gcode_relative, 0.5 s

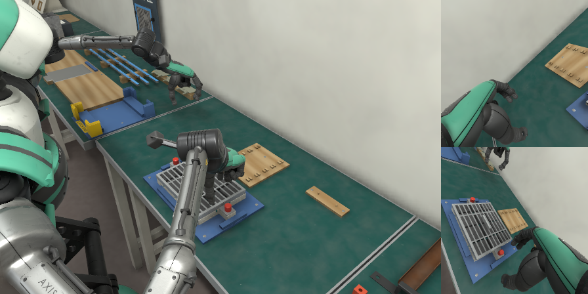R 433 -124 151, 2 3 -100, 70 71 3, 60, tips 15 9 124, 24 84 125, 6 84 125, -10 40 66, -21 39 60. L 502 296 158, 0 -1 -100, -100 -9 0, 59, tips 15 -10 124, 24 -84 125, 6 -84 126, -10 -40 66, -21 -39 59. Base. Camera 215 -658 670, 32 75 -58, 92 -40 -2

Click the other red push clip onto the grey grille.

M2
